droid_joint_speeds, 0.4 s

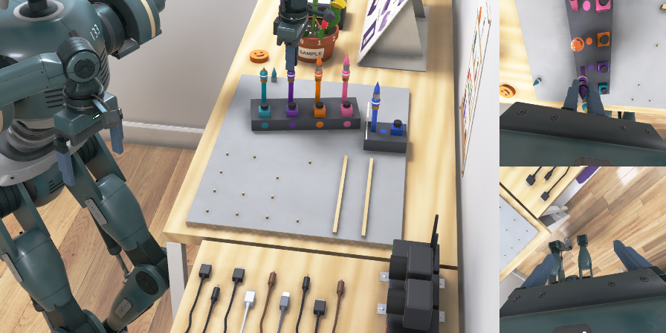R joints 128 50 -101 114 -60 97 -116, 368 -195 1089, 0 0 -100, 0 -100 0, 110. L joints 39 105 -40 108 -79 87 27, 317 506 958, -1 0 -100, 32 -95 -1, 16. Torso joints 343. Base. Camera 1330 -985 1967, -49 64 -59, 80 60 -1

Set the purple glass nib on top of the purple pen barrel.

[0.00, 0.00, 0.00, 0.00, 0.00, 0.00, 0.00, 0.00, -0.01, 0.00, -0.02, 0.00, -0.01, -0.03, 0.00, 0.89, 0.000, 0.000, 0.000, 0.000]
